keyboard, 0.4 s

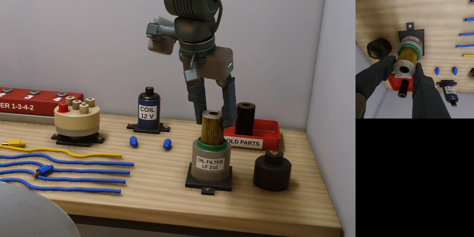R 65 300 878, 15 95 28, -88 0 47, 43. Camera 429, 1 33 94, 100 -4 0

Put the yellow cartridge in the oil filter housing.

> f23 x10
